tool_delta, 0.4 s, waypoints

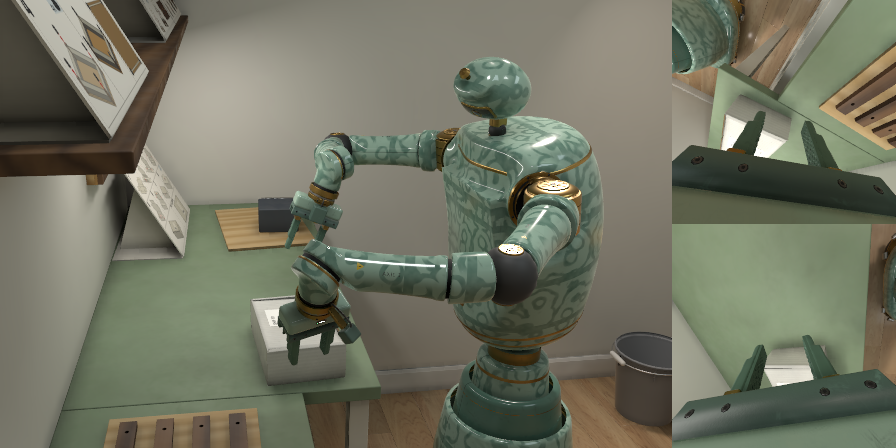R -70 614 1569, -36 93 -9, 92 37 13, 50. L -35 629 1111, -10 92 38, -88 10 -46, 50. Base. Camera 766, 1 33 94, 100 -2 0

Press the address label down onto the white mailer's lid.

done
